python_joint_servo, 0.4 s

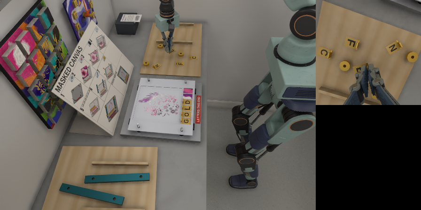R joints 37 46 24 94 -25 46 -125, 532 -186 74, 0 0 -100, 84 54 0, 3. Torso joints 426. Base. Camera 435 742 799, 12 -61 -78, -99 -11 -6
arm.servo_j([0.652, 0.808, 0.423, 1.634, -0.433, 0.796, -2.178])
arm.gripper.move(0.003)
torso.move(0.426)
base.move(0.000, 0.000, 0.000)

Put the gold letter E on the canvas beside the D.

arm.servo_j([0.513, 0.646, 0.396, 1.844, -0.389, 0.712, -1.867])
arm.gripper.move(0.000)
